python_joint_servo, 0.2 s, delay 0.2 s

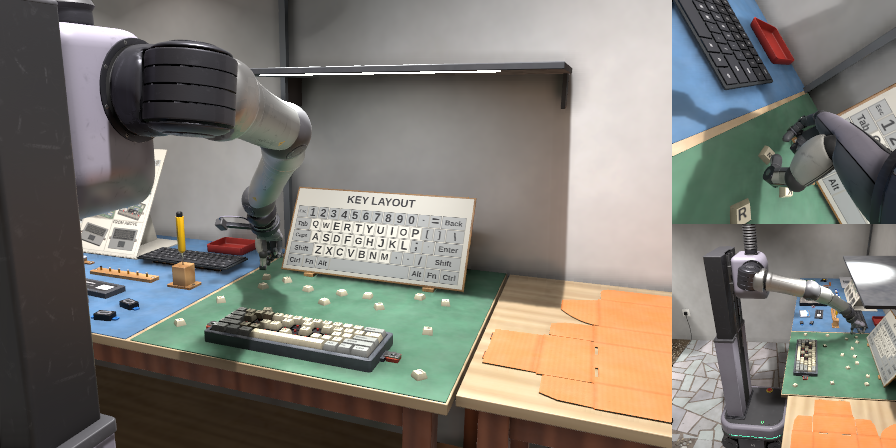R joints 80 -1 52 49 70 29 -118, 620 72 23, 0 0 -100, 96 27 0, 13, tips 15 22 90, 15 58 91, 6 37 62, -8 34 55. Torso joints 807. Base. Camera -497 -587 421, 89 39 -22, 40 -92 -1
arm.servo_j([1.405, -0.026, 0.907, 0.847, 1.215, 0.511, -2.059])
arm.gripper.move(0.013)
arm.move_thumb(0.015, 0.022, 0.090)
arm.move_index(0.015, 0.058, 0.091)
arm.move_middle(0.006, 0.037, 0.062)
arm.move_ring(-0.008, 0.034, 0.055)
torso.move(0.807)
base.move(0.000, 0.000, 0.000)

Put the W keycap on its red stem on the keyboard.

arm.servo_j([1.381, -0.036, 0.906, 0.815, 1.224, 0.494, -2.084])
arm.move_thumb(0.015, 0.021, 0.090)
arm.move_index(0.015, 0.057, 0.091)
arm.move_ring(-0.008, 0.033, 0.055)
